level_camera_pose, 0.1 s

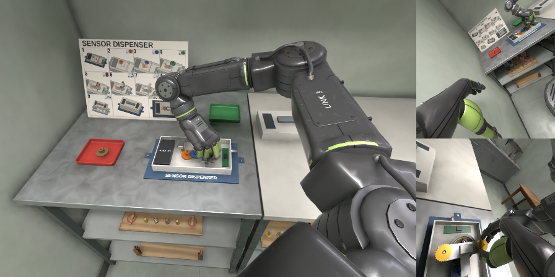R -5 467 399, -1 100 0, 77 1 -64, 19, tips 15 31 124, 24 65 126, 7 65 126, -10 40 62, -21 39 57. L -480 269 -124, 0 100 0, 7 0 -100, 96, tips 15 12 123, 21 -106 124, 4 -106 125, -13 -107 122, -28 -104 102. Base. Head -36 45. Camera 1343, 0 71 71, 100 0 0
R499617350499600500577501436019t500500500i500500500m500500500r500500500l500500500 L380567219500600500507500400096t500500500i500500500m500500500r500500500l500500500 B500500500 E500500

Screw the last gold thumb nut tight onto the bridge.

R499617350499600501541501409004t501511497i499494499m500493498r500500497l500501498 E501500
